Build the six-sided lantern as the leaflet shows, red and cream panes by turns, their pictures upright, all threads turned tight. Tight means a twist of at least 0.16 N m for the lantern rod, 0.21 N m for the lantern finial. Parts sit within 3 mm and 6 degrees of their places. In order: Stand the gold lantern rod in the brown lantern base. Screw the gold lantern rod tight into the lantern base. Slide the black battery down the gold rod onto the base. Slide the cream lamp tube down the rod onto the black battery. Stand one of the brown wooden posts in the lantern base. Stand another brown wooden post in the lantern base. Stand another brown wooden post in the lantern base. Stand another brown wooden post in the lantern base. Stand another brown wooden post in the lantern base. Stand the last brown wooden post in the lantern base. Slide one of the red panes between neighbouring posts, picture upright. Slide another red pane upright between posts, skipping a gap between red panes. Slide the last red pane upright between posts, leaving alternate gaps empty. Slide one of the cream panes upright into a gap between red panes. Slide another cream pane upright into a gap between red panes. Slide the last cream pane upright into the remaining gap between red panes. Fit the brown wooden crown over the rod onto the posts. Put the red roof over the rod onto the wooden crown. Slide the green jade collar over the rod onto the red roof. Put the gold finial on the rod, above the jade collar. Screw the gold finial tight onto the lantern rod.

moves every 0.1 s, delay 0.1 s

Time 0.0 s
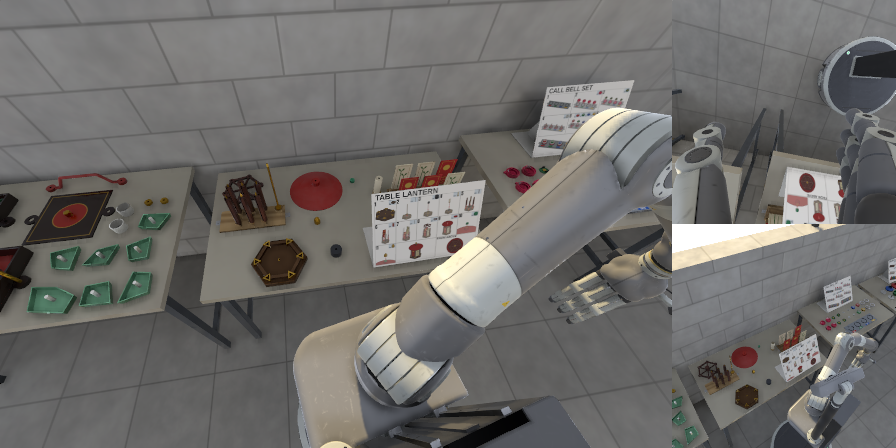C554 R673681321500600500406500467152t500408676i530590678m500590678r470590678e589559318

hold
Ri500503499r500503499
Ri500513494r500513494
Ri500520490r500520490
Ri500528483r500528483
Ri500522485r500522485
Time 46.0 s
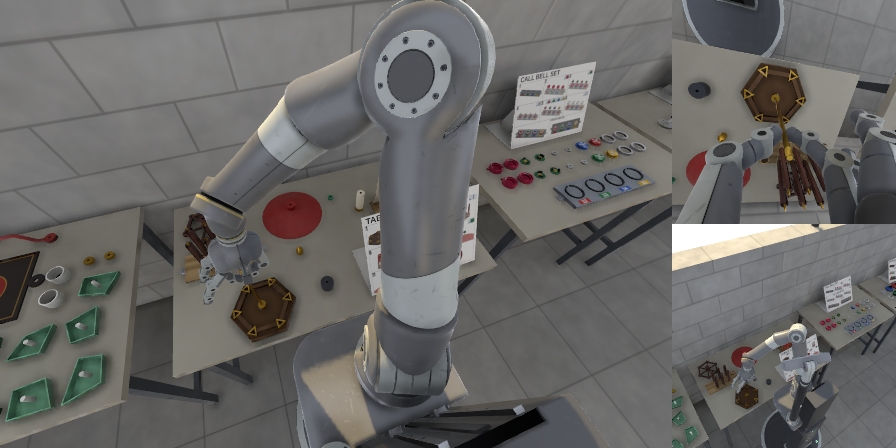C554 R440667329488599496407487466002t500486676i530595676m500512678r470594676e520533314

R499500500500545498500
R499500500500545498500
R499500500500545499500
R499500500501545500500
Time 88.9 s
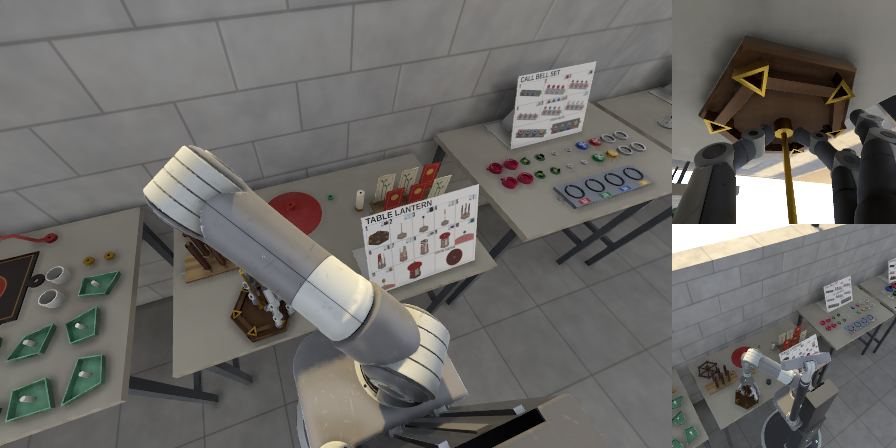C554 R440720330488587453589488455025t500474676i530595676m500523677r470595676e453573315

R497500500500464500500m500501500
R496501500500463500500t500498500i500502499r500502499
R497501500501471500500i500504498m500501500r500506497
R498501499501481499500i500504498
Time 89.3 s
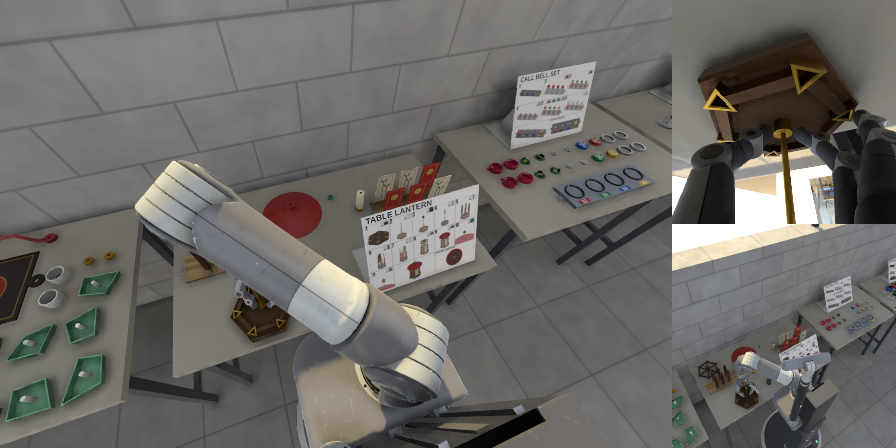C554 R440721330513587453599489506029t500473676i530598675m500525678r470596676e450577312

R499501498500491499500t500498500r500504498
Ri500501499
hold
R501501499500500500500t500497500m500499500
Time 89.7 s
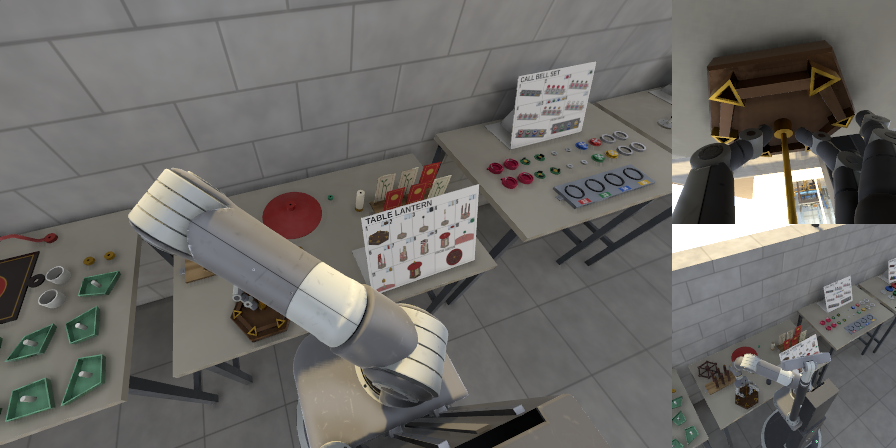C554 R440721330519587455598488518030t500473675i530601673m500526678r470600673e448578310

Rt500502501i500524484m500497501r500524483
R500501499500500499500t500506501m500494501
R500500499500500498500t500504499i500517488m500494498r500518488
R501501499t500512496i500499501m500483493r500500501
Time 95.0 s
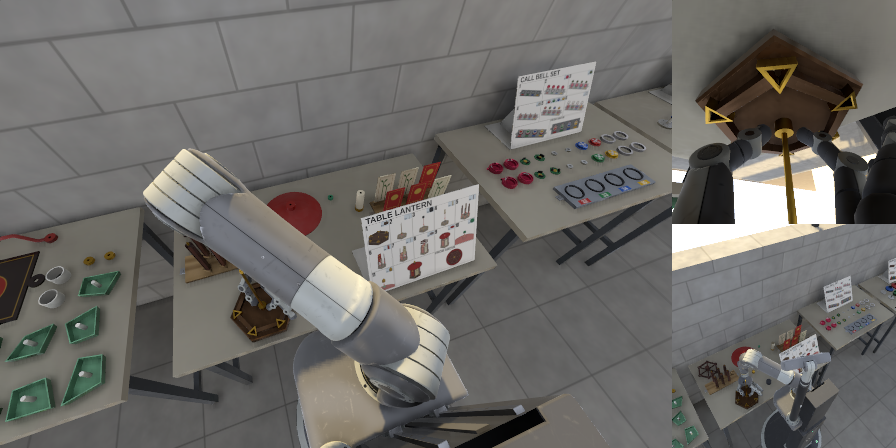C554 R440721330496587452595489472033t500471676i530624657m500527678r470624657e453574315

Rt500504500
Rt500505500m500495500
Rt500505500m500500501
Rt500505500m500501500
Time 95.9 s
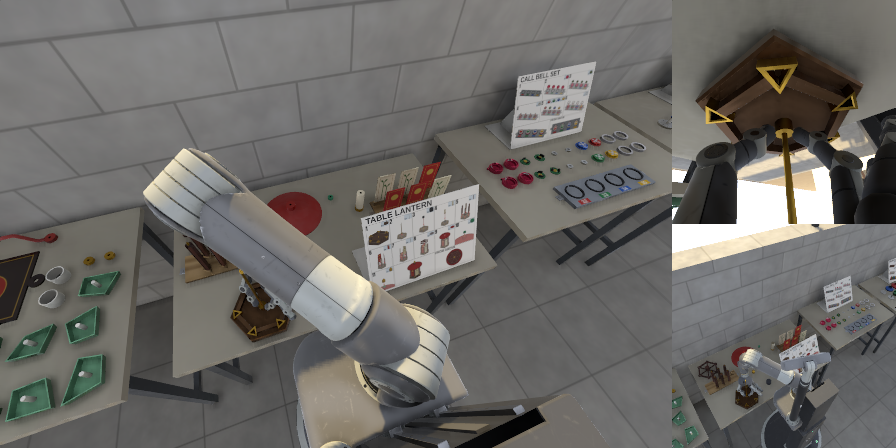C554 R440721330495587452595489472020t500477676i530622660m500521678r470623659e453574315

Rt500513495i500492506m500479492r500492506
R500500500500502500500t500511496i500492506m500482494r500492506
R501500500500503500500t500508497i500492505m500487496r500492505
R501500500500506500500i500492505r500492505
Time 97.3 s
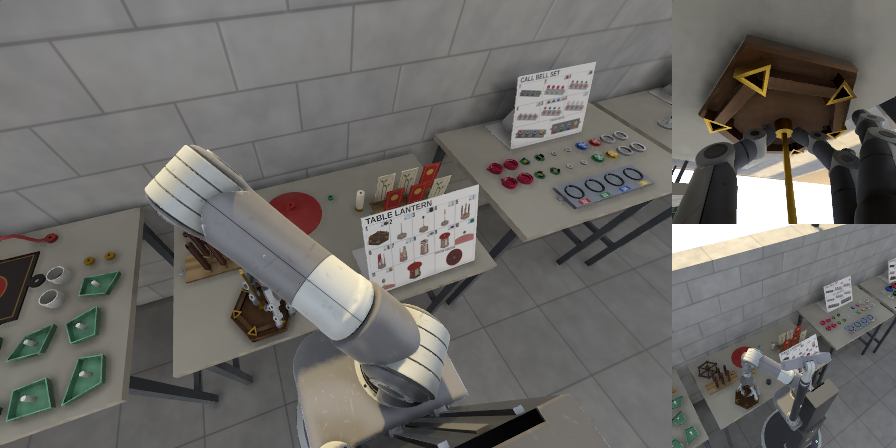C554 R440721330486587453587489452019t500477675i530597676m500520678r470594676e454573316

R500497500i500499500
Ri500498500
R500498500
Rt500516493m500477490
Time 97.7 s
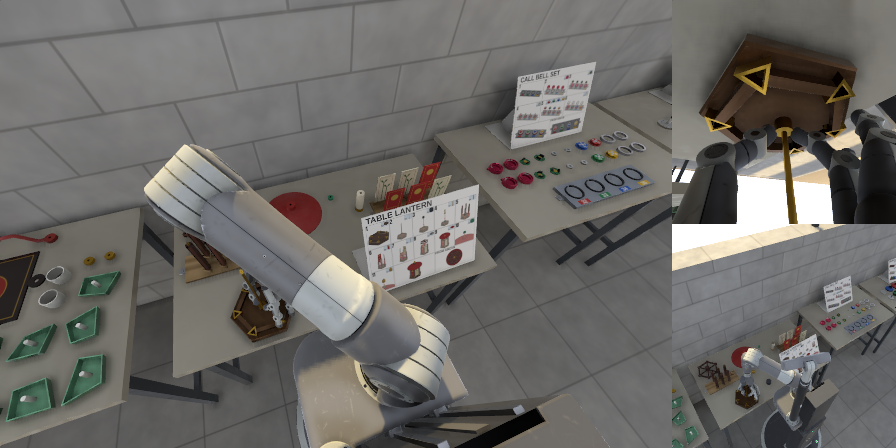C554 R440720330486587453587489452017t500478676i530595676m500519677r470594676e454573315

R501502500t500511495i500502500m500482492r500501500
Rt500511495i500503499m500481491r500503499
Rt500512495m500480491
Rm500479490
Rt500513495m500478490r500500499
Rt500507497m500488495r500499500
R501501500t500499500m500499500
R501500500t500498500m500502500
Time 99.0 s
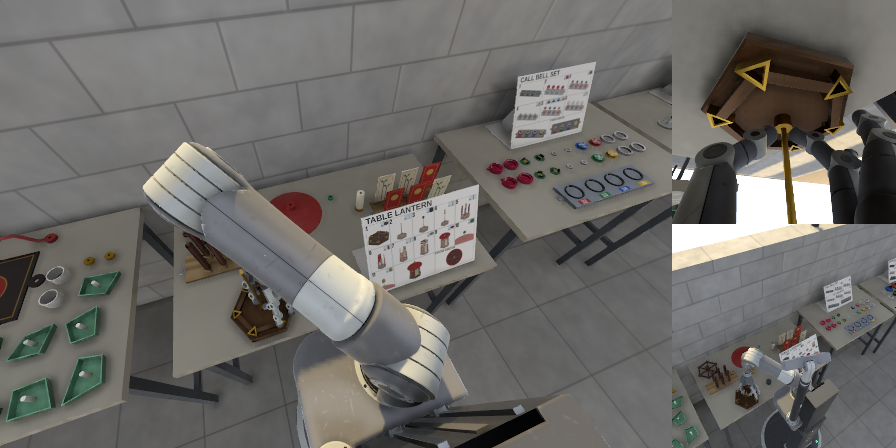C554 R440719330486587453587489452015t500479674i530597675m500517676r470597675e454571315

R504477511t500499500i500508496m500502500r500507496
R505467513t500498501i500517490m500503501r500516491
R505464511500500500500t500489501i500520488m500512501r500520488
R505470505501500500500t500481501i500518488m500520501r500518488
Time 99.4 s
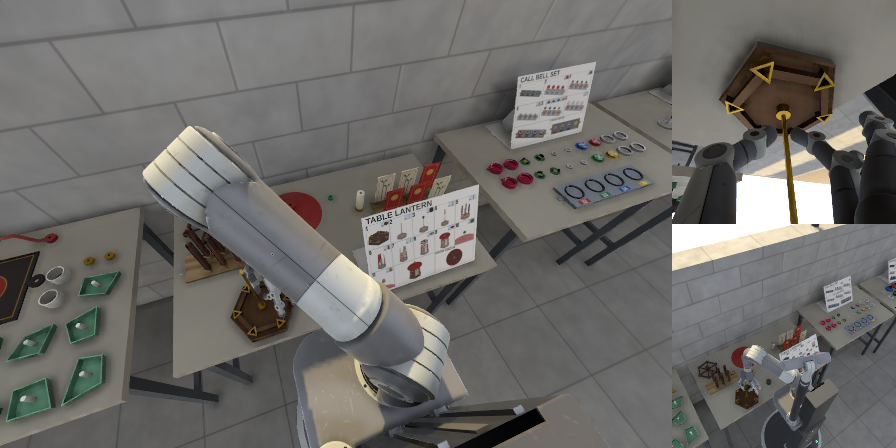C554 R442707335485588454587490452018t500478674i530608669m500519677r470607670e459565314

R511478504503500499500t500482501i500512491m500518501r500512491
R521484506505501497500i500507494r500507494
R535492509508502495500r500504496
R546499511511502494500i500503497
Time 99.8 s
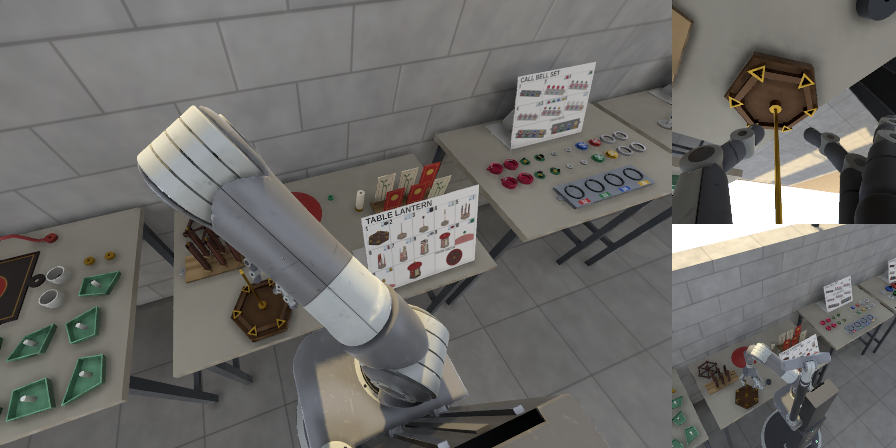C554 R449698338487591460586490450054t500460676i530622660m500538678r470622659e465555309

R552505513513503494500i500504496r500502498
R554509514514503493500
R553513513514503492500
R551517513513503492500
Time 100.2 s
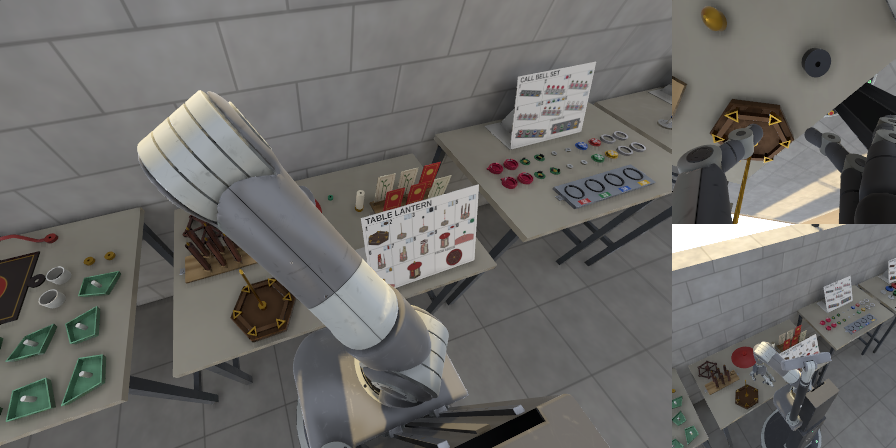C554 R472701344494598479583493445056t500459676i530622660m500539678r470624657e469550306

R546521512512503493500i500503497
R537525510510502494500
R525524506507501495500i500505496
R512520502
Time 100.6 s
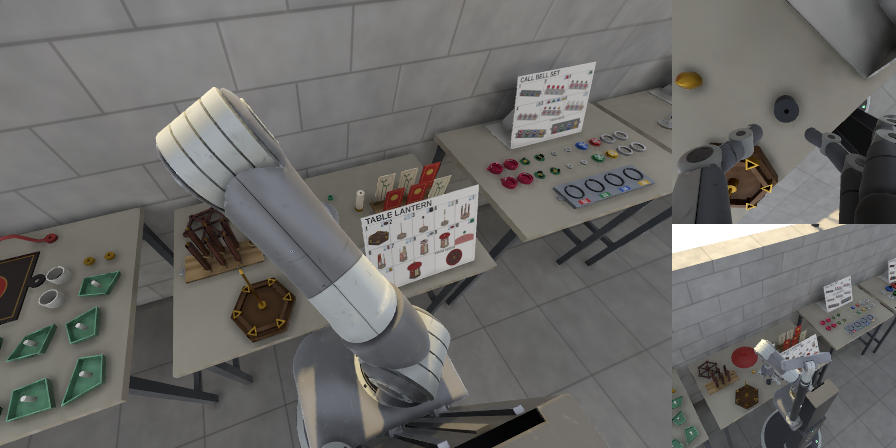C554 R491710349502600495580495441056t500459676i530621660m500539678r470624657e470552312

R504514501i500503497
R501508501
R500505500
hold
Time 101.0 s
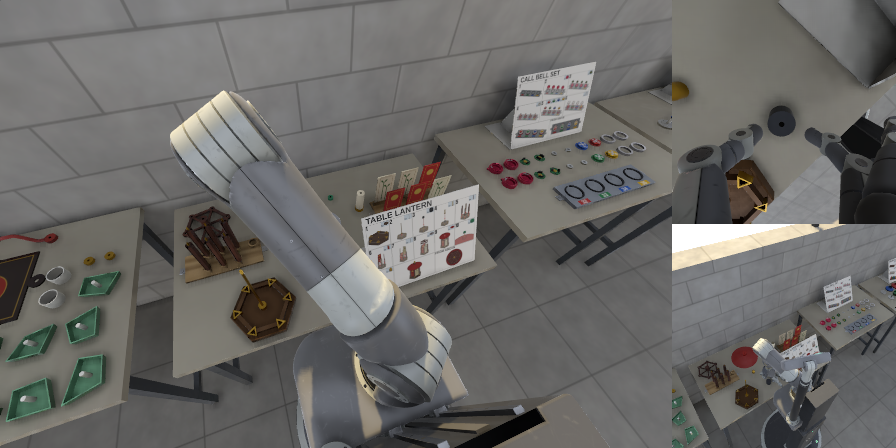C554 R493716350504600496580495441056t500459676i530625657m500539678r470624657e469556318

hold
hold
R500510500
R499519500
R499520501500501500500e495516514
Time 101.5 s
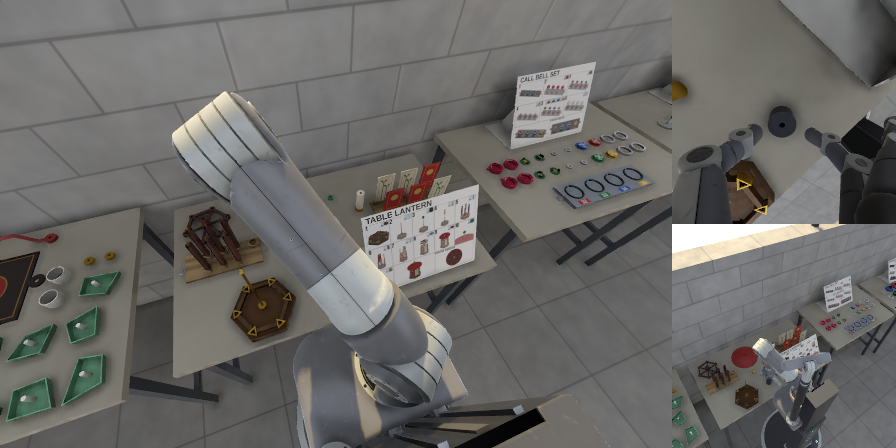C554 R493718350504600497580495441056t500459676i530625657m500539678r470624657e469558320

R500515501t500504500m500496500
R500510500501500500500t500512500m500488500
R500506500m500488500
Rt500502500m500496499
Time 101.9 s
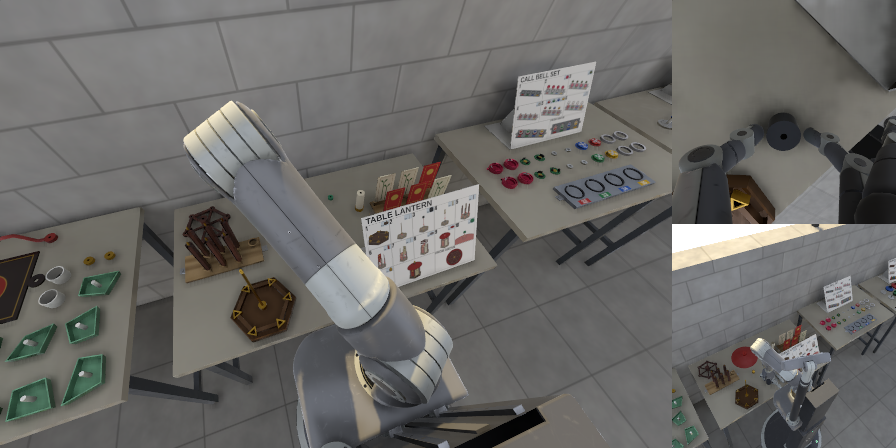C554 R493725350504600497580495440049t500462676i530625657m500535678r470624657e467564325

R500500500t500509497i500495504m500485495r500496504
Rt500519493i500493506m500470488r500493506
Rt500526491i500493506m500462484r500493506
Ri500492506r500492506
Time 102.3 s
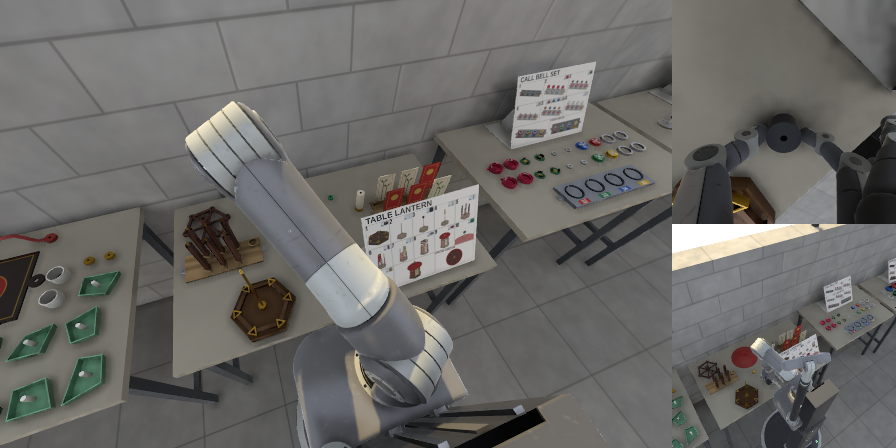C554 R492726350504600497580495440040t500467675i530621660m500530677r470622660e467564325

Rt500526491i500492506m500462484r500492506
Ri500492506r500492506
Ri500492505r500492505
R500498500i500492505r500492505
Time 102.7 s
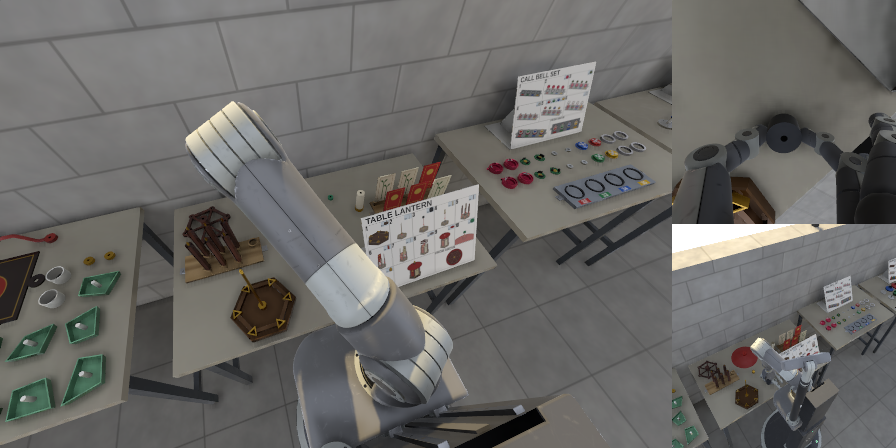C554 R492726350504600497580495440039t500468675i530612667m500530677r470612667e467564325

R500489500i500492505r500492505
R500478499i500492505r500492505
R498465498500499500500
R495454498500496500500
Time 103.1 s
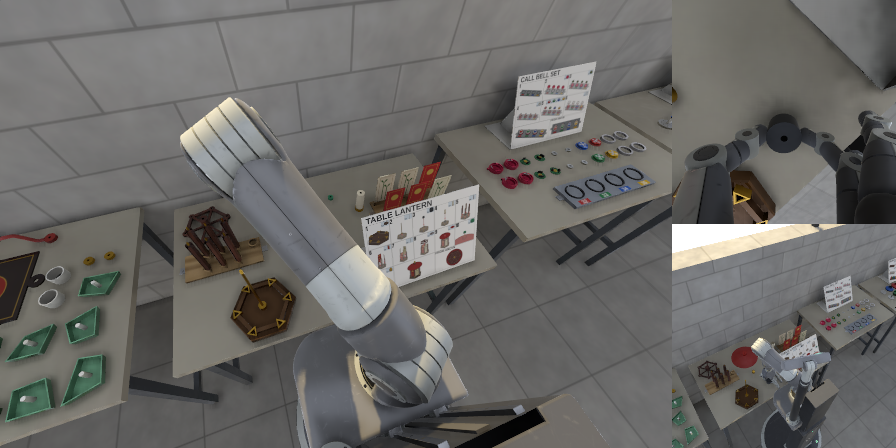C554 R492721350504600497580495440039t500468675i530603673m500530677r470603673e468560321

R491449496500493499500
R487449495499491499500
R482450493499487500500
R478451492500484500500
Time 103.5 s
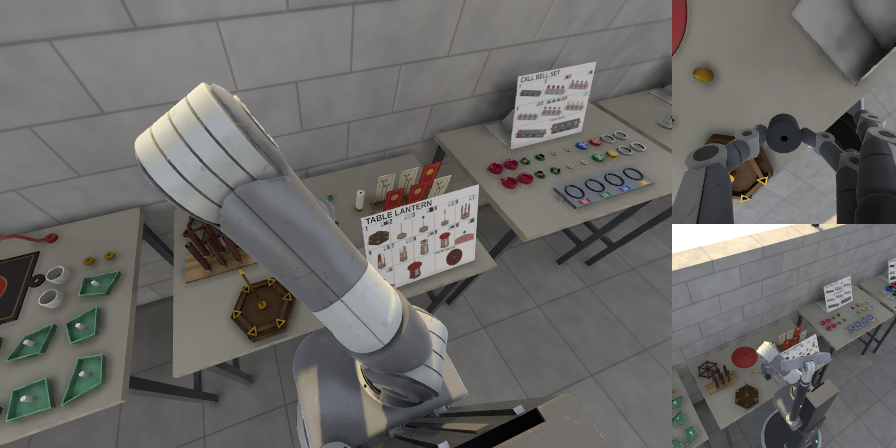C554 R489699348504600498585496448039t500468675i530599675m500530677r470599675e473545300

R474453490500482499500
R470455488499479499500
R467457487499477500500
R465459487500475500500
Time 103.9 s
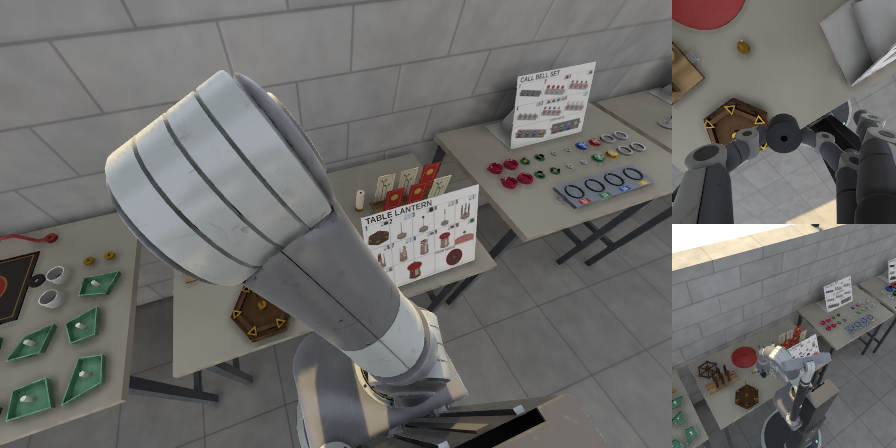C554 R477677344504600499596496474039t500468675i530599675m500530677r470599675e487534281

R463461486500473500500
R461463485499472500500
R461464485499472500500
R461464485499473500500
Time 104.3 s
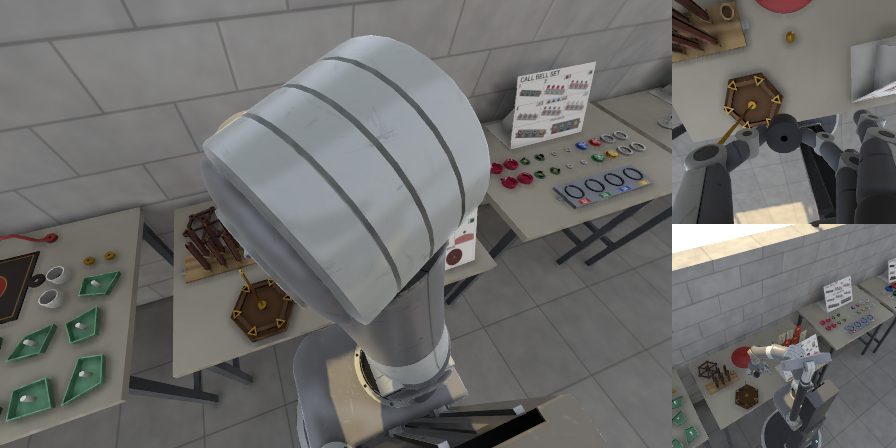C554 R462660337504600501599496514039t500468675i530599675m500530677r470599675e503527275

R462469485499474500500
R465477486499476500500
R474489489499481500500
R482500493499487500500
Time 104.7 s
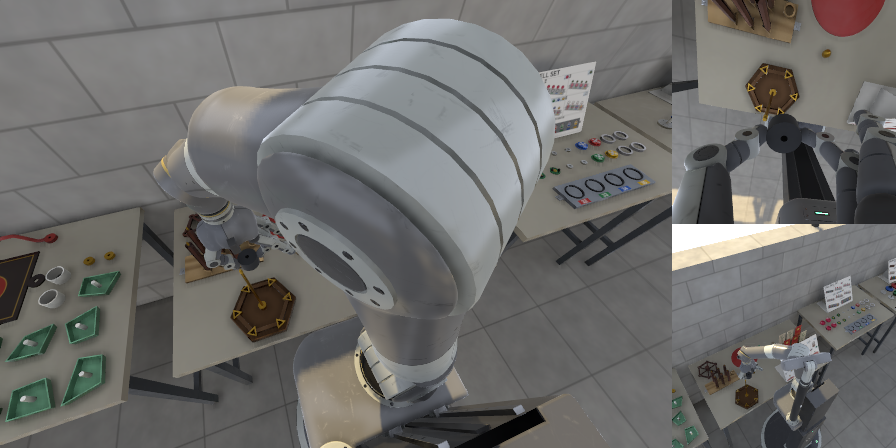C554 R445647331504600502586496551039t500468675i530599675m500530677r470599675e507526275

R490507497500493501500
R496511499500497501500
R500509499
R500505500
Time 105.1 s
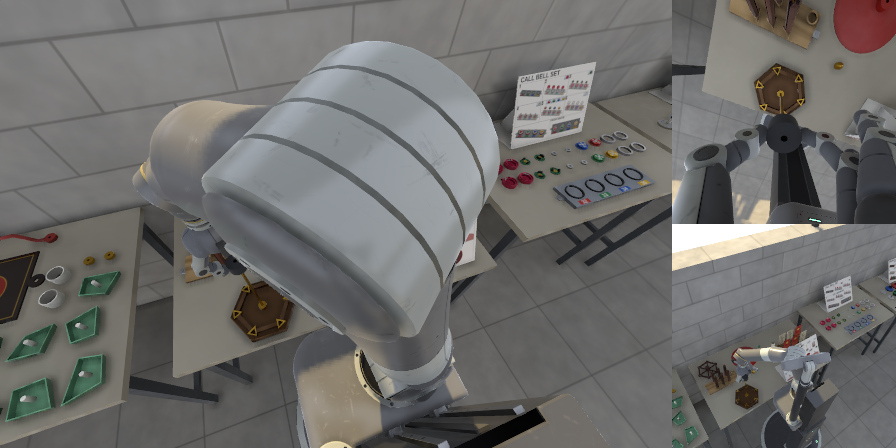C554 R440649329504600502578496562039t500468675i530599675m500530677r470599675e502528273

R500502500
R500501500
hold
hold
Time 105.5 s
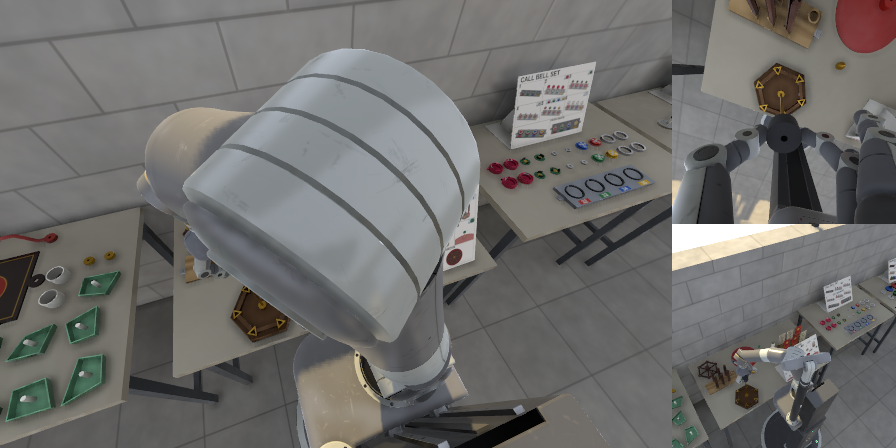C554 R440651329503600502578496562039t500468675i530599675m500530677r470599675e501528273

hold
R500504499
R499509499
R499508499
R500505500
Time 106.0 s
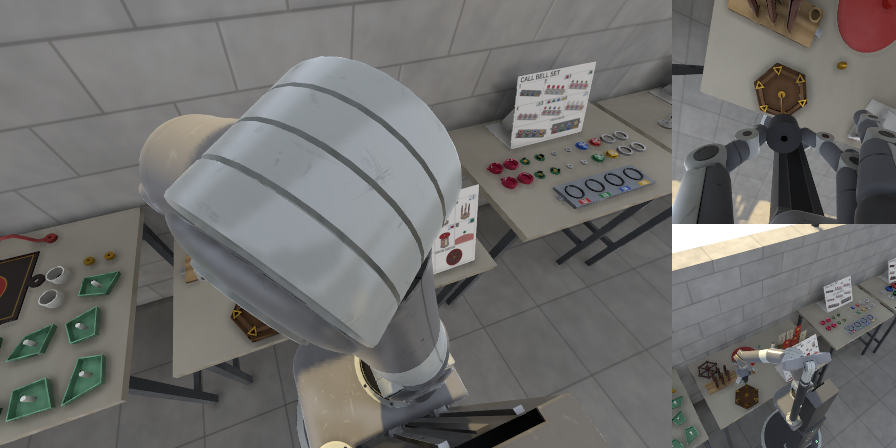C554 R440653328503600502578496562039t500468675i530599675m500530677r470599675e499529273

R500502500
R500501500
hold
hold
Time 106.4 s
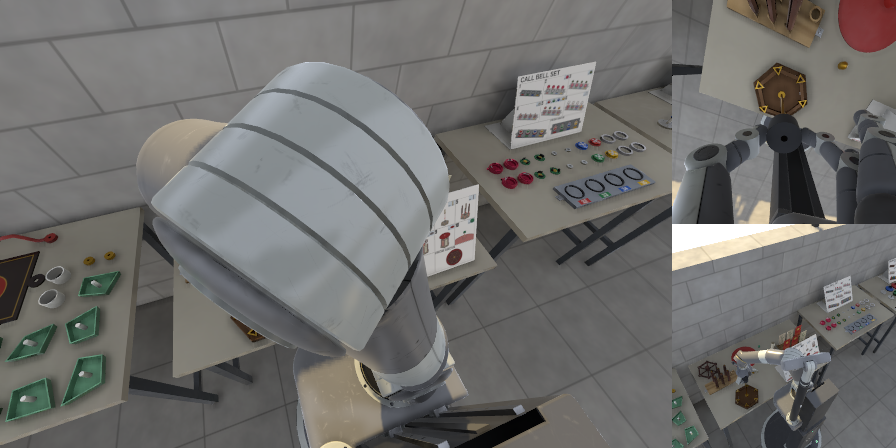C554 R440654328503600502578496562039t500468675i530599675m500530677r470599675e498529272

R500510500
R500521500500500498500
R498524501496500495500
R498521502492500493500
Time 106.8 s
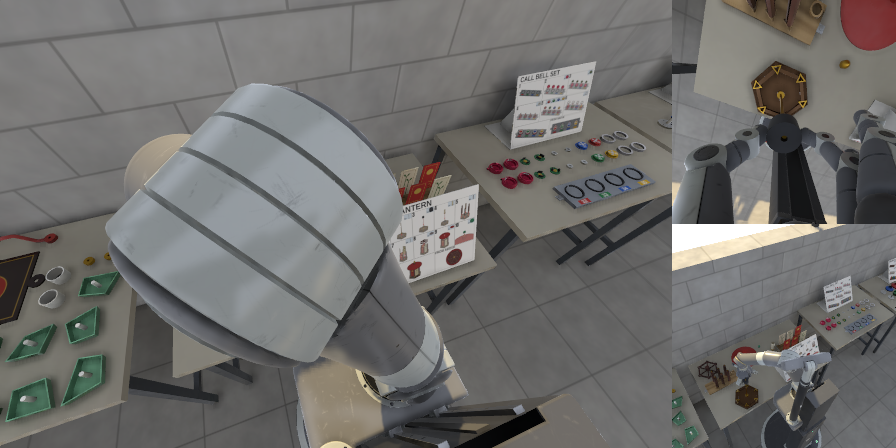C554 R440660328506600501578495562039t500468675i530599675m500530677r470599675e493531272

R498521502489500491500
R498522502487500490500
R498524502486501489500
R498523502486501490500
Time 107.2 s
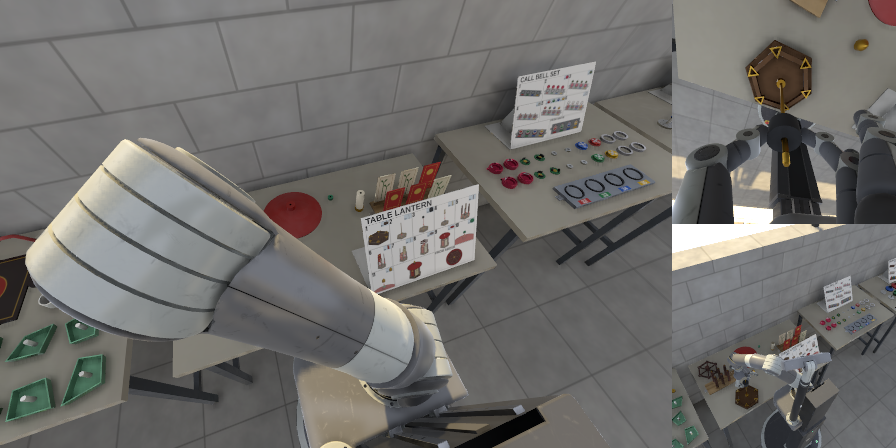C554 R439670329521596484577494563037t500469675i530599675m500529677r470599675e474541276

R498524502487501491500
R499527501489500492500
R499534500493500495500
R500542500497500498500
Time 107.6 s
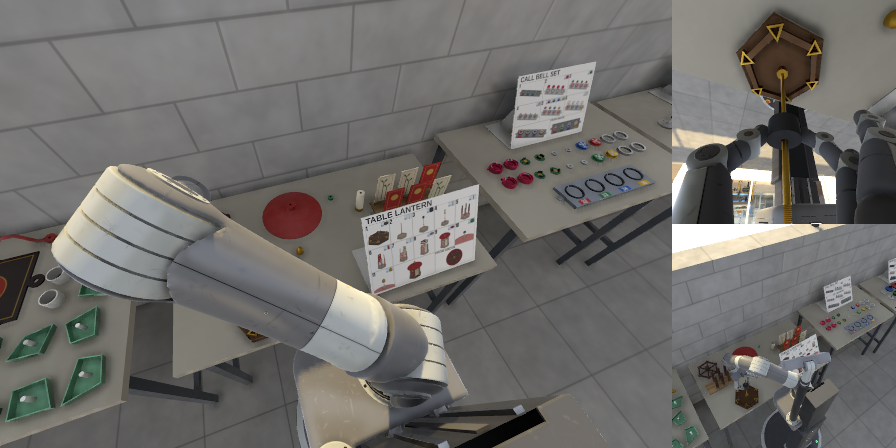C554 R439682329533588467577495564036t500470675i530599675m500529677r470599675e458555287

R500546500
R500547500
R500546499
R500542499
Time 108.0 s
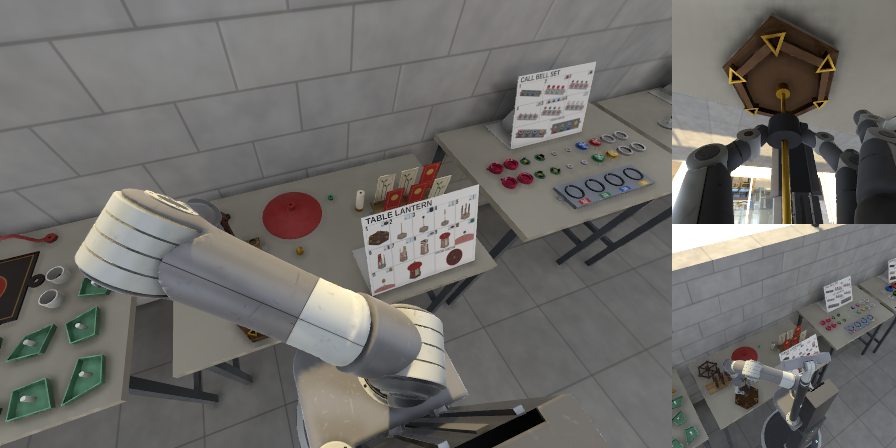C554 R439702329535587465577495564036t500470675i530599675m500529677r470599675e448569293

R500531499
R500520500t500518494m500471490
R500512500t500506499m500490498
R500507500t500499500m500501500
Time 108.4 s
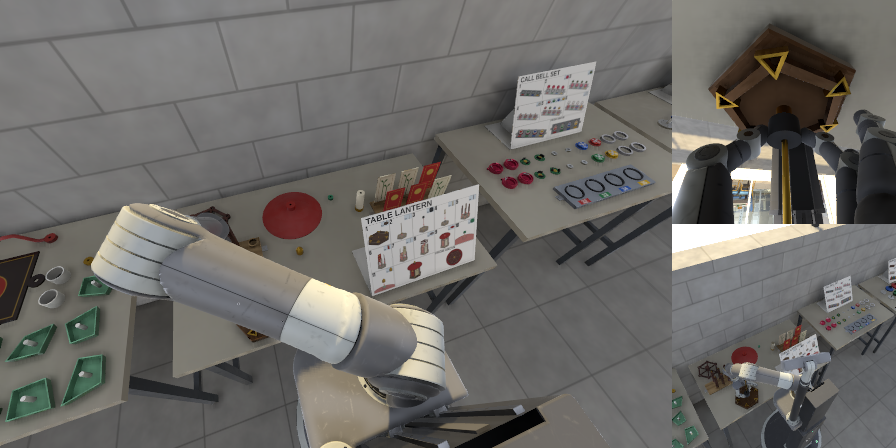C554 R439715329535587465577495564036t500470675i530599675m500529677r470599675e443579296

Rt500498500m500502500
Rt500496500m500502500
Rt500496500m500503500
Rt500491500i500512492m500507500r500512492
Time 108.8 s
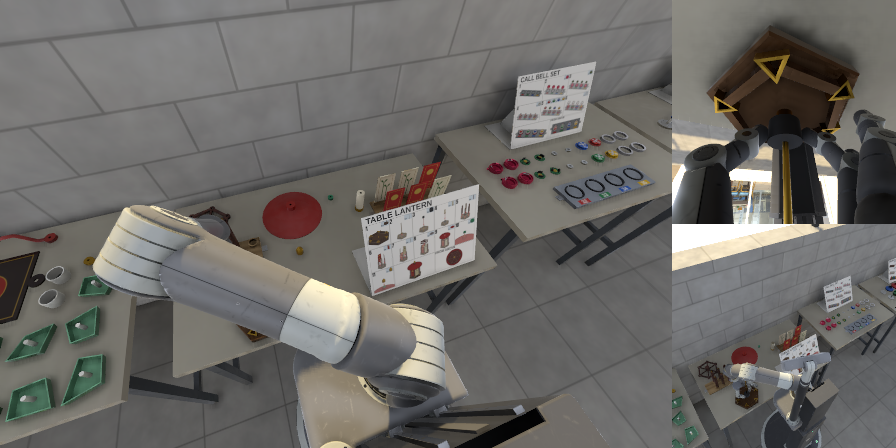C554 R439716329534587465577495564042t500467675i530599675m500533677r470599675e442580296

Rt500493501i500515491r500515491
Rt500494501i500516490r500516490
Ri500515489r500514489
Rr500508494
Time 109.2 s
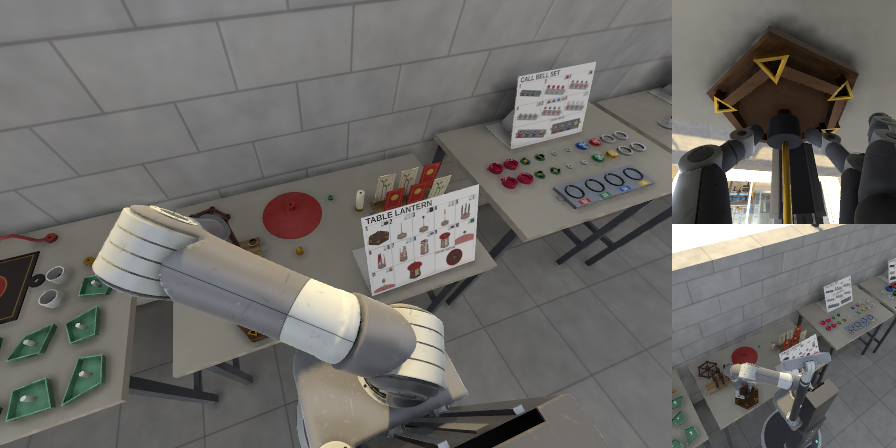C554 R439716329534587466577495564056t500460676i530615665m500539678r470615665e443580296

Rr500505496
Ri500505496r500505496
Ri500505496r500504496
Rr500503497
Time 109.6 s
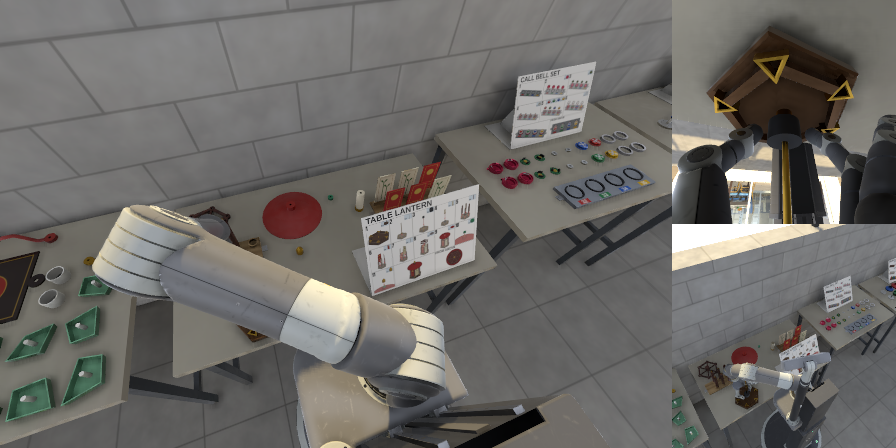C554 R439716329534588466577495564057t500459676i530622659m500539678r470622660e443580296

R498494502
R494484506
R491473510i500502498
R490464511
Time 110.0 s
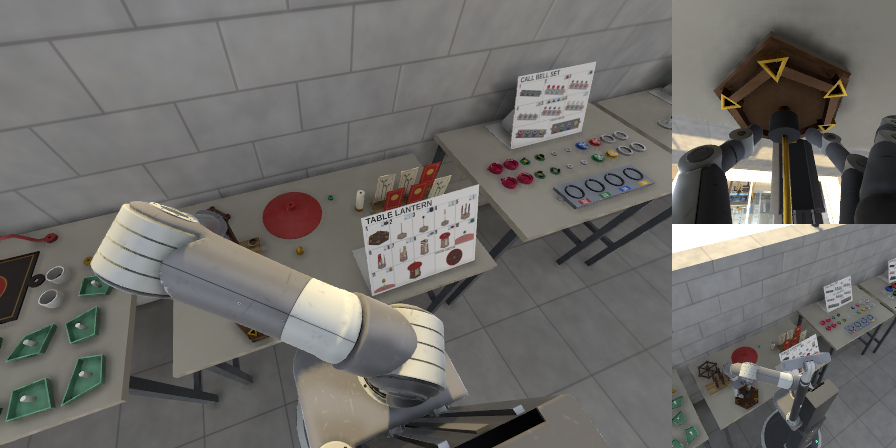C554 R437711331534588466577495563057t500459676i530623659m500539678r470624657e443578296

R493463510t500505500i500502498m500496500e509483497
R499468508e508485496
R508475511500498500500t500505500
R520479521502495501500t500502500m500498500
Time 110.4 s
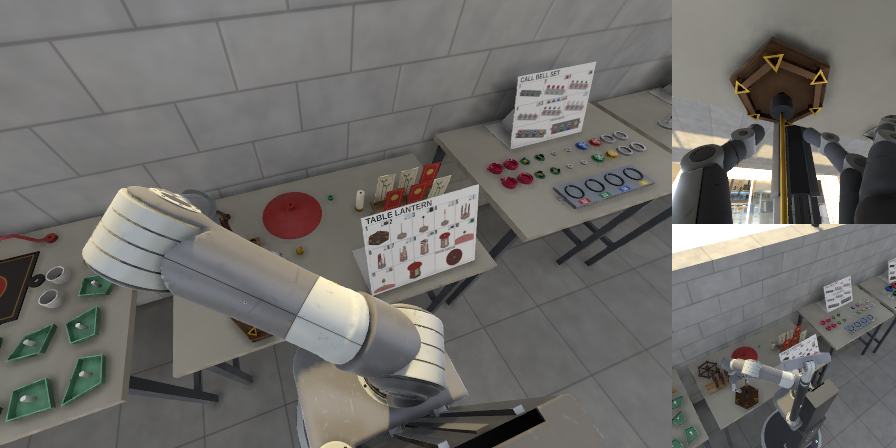C554 R435696336534588466577495564051t500462676i530622659m500536678r470624657e448570295

R529484531503493503500t500508498i500500499m500488498r500496504
R535489539504491504500t500502500i500502498m500497500r500501500
R538494543504490504500t500508498i500500499m500490498r500496504
R539497543504490504500t500497501i500505496m500504502r500502498
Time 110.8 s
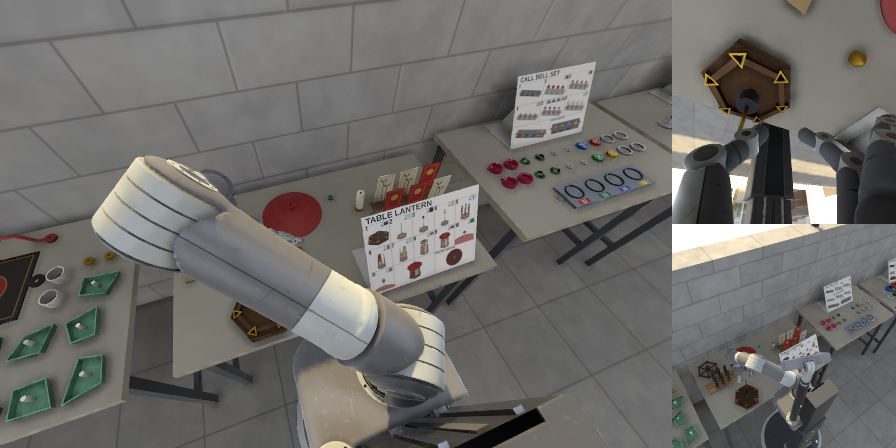C554 R449690351533591475569495572039t500467675i530620662m500530677r470624658e454563298

R540498544504490504500t500497501m500504501
R540498544505490505500i500505496
R539498544505491505500i500505496
R539498543504491505500i500503497
